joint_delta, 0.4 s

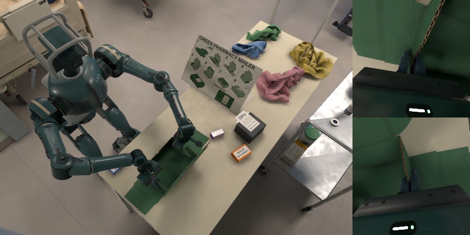R joints 102 25 -115 84 -106 58 70, 619 -124 19, 50 -2 -87, -5 -100 -1, 3. L joints 90 9 -95 44 99 -94 33, 584 105 20, -15 0 -99, -3 -100 0, 15. Torso joints 313. Base. Camera 909 -384 1248, -31 43 -85, 81 58 0

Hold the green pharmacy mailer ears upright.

R487500488508472483521502 L509513504527492508514505 B500500500
